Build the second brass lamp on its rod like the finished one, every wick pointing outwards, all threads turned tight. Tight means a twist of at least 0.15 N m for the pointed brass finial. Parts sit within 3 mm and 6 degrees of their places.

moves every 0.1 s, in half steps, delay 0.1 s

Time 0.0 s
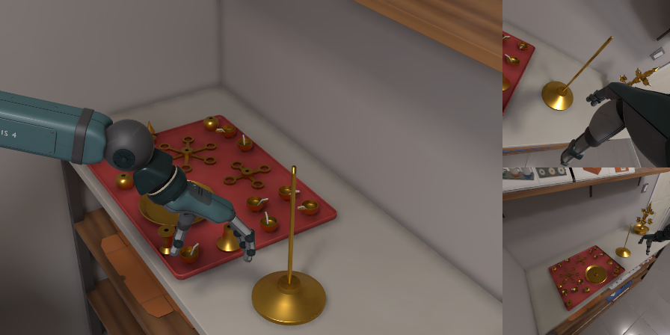C533 R485690476500600500600500499096t515488623i521606624m504606625e368627474

hold
Rm500498500
Ri498500500m500481499
Ri496500500m500456485
Ri495500500m501444462
Rm502458456
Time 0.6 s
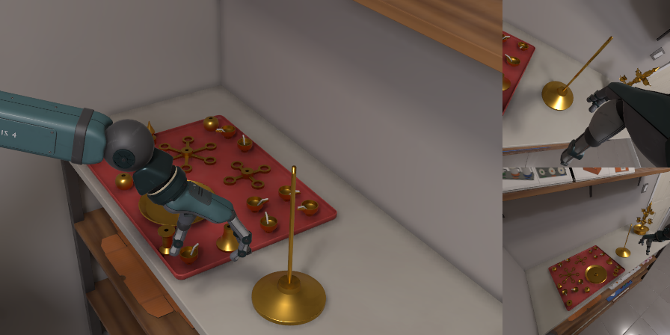C533 R485690476500600500600500499087t515488623i518605624m504574618e368627474

Ri498500500m502481468
hold
Rm501498493
Rt500501500i499499500m500500495
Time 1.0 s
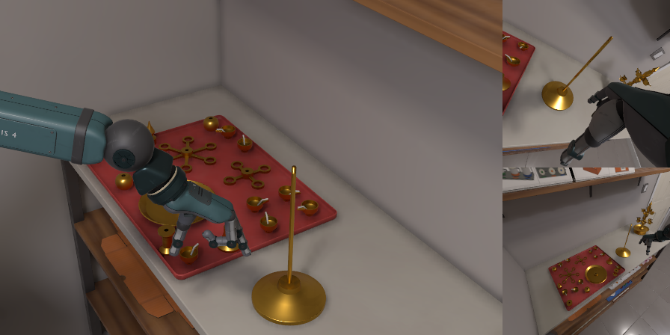C533 R485690476500600500600500499072t515488623i516605624m506544579e368627474

R491498510t500511501i499489501
R477496527502498500500t500514501
R458502545504498499500t500515501i500485501
R444514560509500498500t500513500i500487500
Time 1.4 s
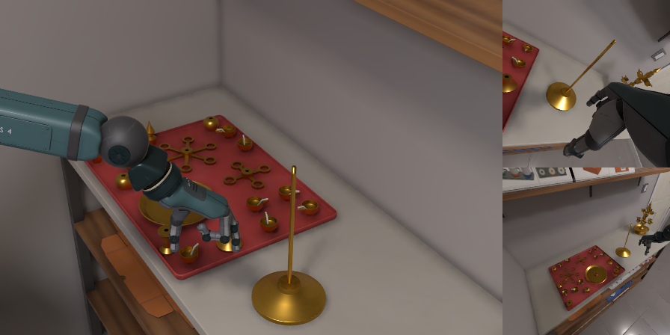C533 R481690480500600501600500500055t515499624i515595625m506544574e366626474

R435522571511500498500t500513500i500487500
R434524574511500498500t500513500i500489500
R434524574513500499500t500506500i500496500
R434522574512498501500t501515498i502485498m500500497
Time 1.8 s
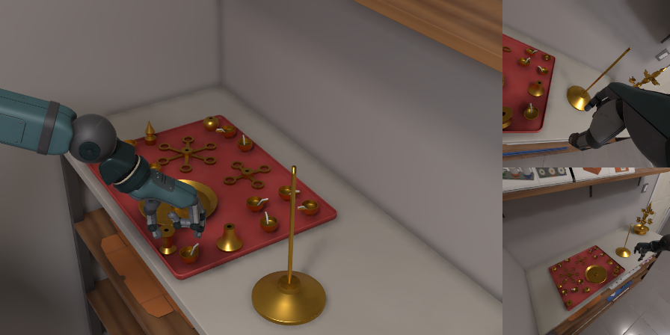C533 R468695495502600509600498500032t515514624i515579625m506544574e354621477

R434522576512498501500t500502500i500497500m500499500
R434524576512496501500t500501500i500497500m500500501
R434524576512494501500i499504501
R434522576512494503500
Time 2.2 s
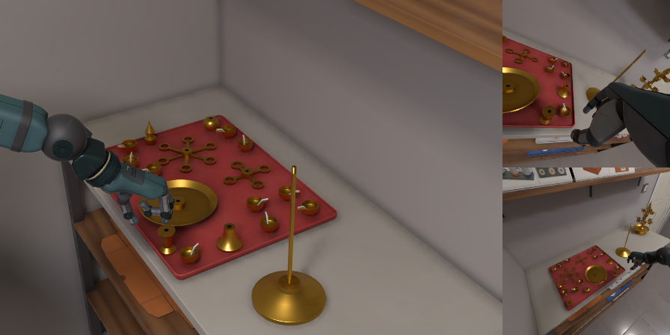C533 R454700511502598517600498502025t515519624i515574625m506543574e345619478

R434522576512494503500
R433524578512494503500i500501500
R434524576512492503500
R436524577512492503500
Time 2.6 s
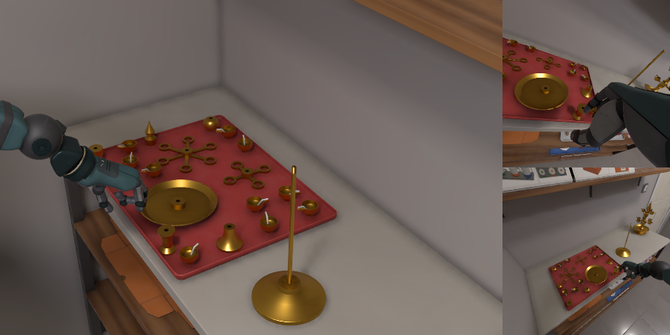C533 R440705526499597526600499506026t515518624i515576625m506544575e338618478

R445518567510490502500
R457514551506490501500
R473508533
R488504516
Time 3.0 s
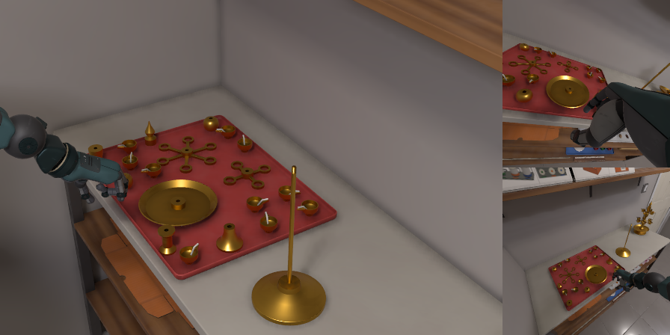C533 R429708538497595531599499512027t515518624i515576625m506544575e335618478

hold
hold
hold
hold
B501500500
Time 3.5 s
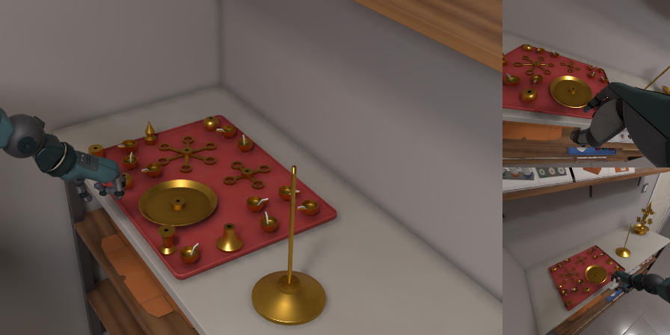C533 R428709540496595531599500513027t515518624i515576625m506544575e335618478

B509500500
B524500500
R503502503 B539500500
B550500499
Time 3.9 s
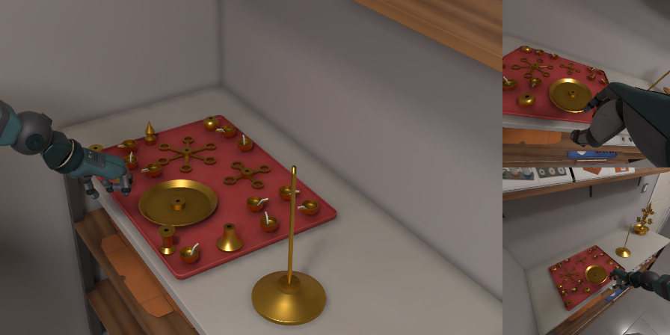C533 R433708543497595531599499513027t515518624i515576625m506544575e339618480

B556500499
B557500500
B553500500
B544500500
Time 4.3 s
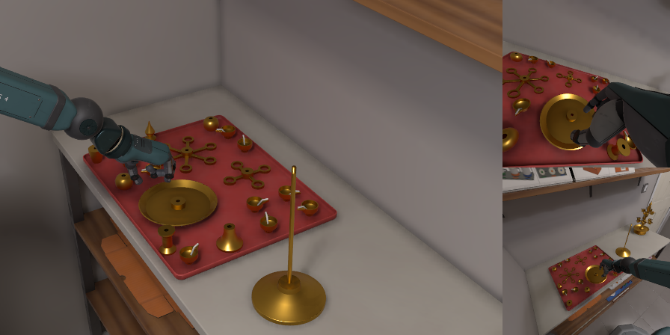C533 R454709556496595531599500513027t515518624i515576625m506544575e358618493

B532500499
B516500500
hold
hold
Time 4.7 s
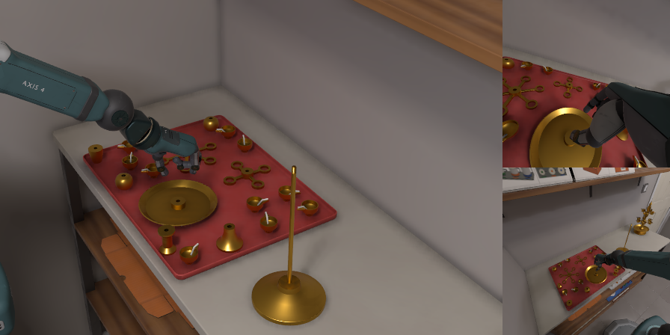C533 R464709563496595531599500513027t515518624i515576625m506544575e370618501

hold
hold
hold
R493506502500498500500
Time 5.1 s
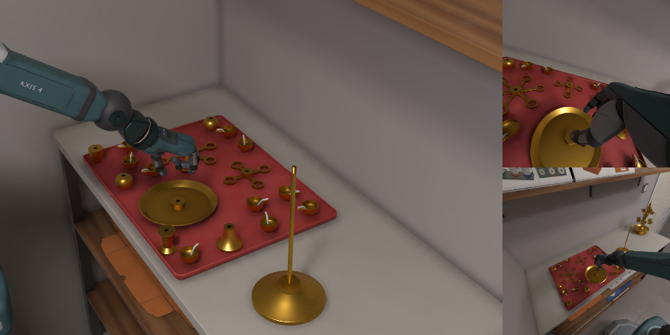C533 R463709562496595531599500513027t515518624i515576625m506544575e369618501

R490516506
R495532503
R505546497
R507546496
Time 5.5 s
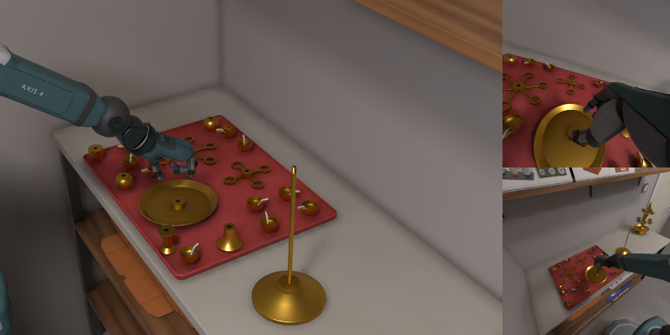C533 R462714563496595531599500513027t515518624i515576625m506544575e371618501

R504536499
R500518498500500500500
R500506498
hold
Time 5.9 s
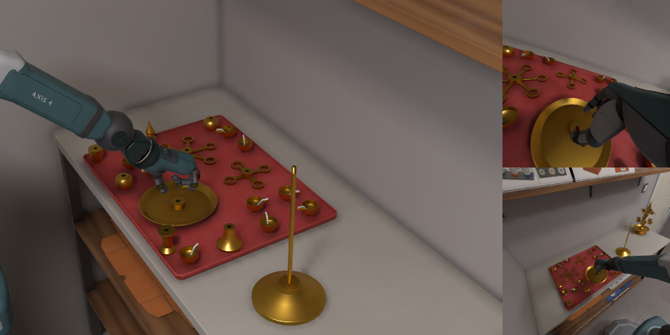C533 R463720563496595531599500513027t515518624i515576625m506544575e375618504

R500500500
R500502500
R500516500
R500530500
R500534500
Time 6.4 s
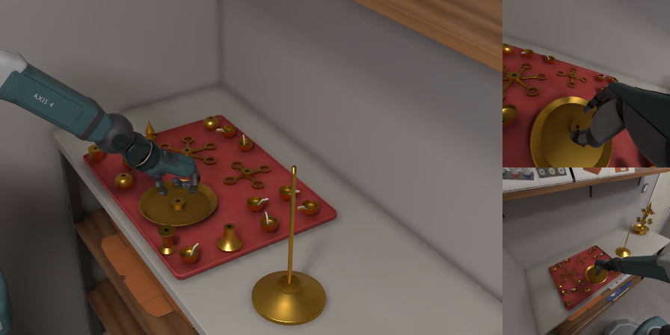C533 R463722563496595531599500513027t515518624i515576625m506544575e376619504

R500530500
R500522500
R500514500
R500508500
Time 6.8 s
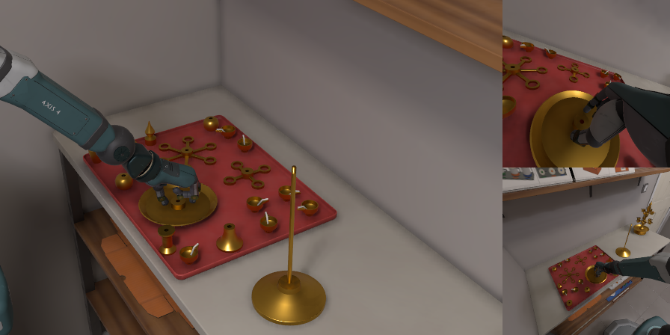C533 R463728563496595531599500513027t515518624i515576625m506544575e380620507

hold
Rt500511500i500488500
hold
Rt499512500i500488500
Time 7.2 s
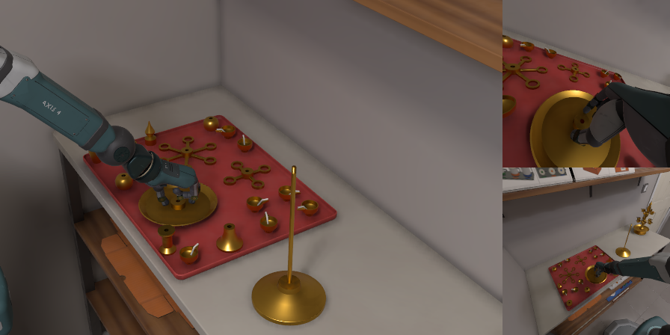C533 R463728563496595531599500513018t516524624i515569626m506544575e380620507

Rt499502499i500497499m500500499
Rt500508497i501492497m500500497
Rt500515496i502486495
R500502500t500517495i502485495m500500497
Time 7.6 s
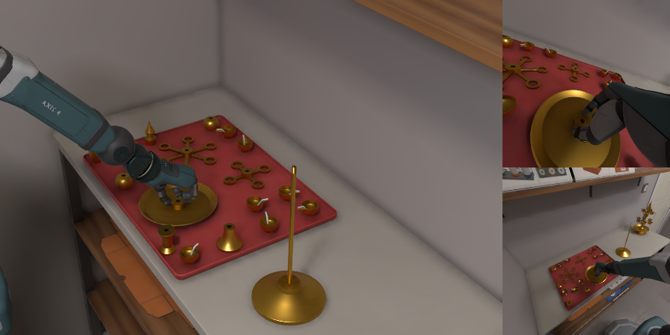C533 R463728563496595531599500513015t516525624i515565625m506544573e380620507

R500496500t500518496i502485496m500500497
R503480497i503484495m500500497
R506456491500502500500t501511498i502489498m500500497
R515432481500506500500t502512497i502487496m500500497
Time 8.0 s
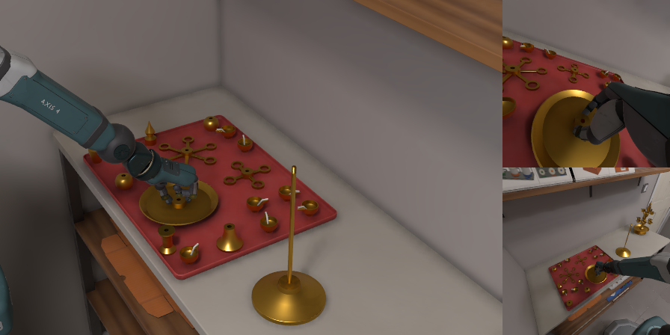C533 R463726562496595530599500513013t515527624i516566625m506544569e379619506

R527414467500510498500t502515496i501485495m500500497
R536410453500514500500t502517495i502483494m500500497
R542410446500516500500m500500497
R545414443500516500500m500500497
